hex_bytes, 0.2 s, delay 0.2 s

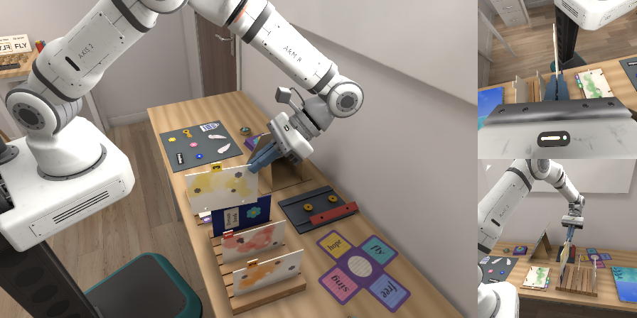R 27 400 478, -75 64 -17, -23 -2 97, 1. Base. Camera 669, -1 62 78, 100 2 0

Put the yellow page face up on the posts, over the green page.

87387487862F7F39C4FFF800800800
